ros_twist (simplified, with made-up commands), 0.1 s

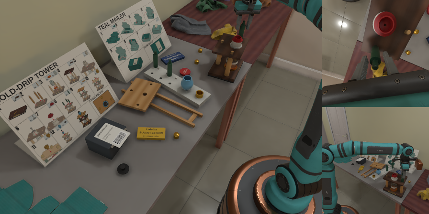R 571 -410 217, 0 0 -100, 76 65 0, 38. Camera 210 736 821, 42 -55 -72, -80 -60 0

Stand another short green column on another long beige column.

twist: {linear: {x: 0.005, y: 0.003, z: 0.122}, angular: {x: 0.00, y: 0.00, z: 0.00}}
gripper: {position: 0.038}
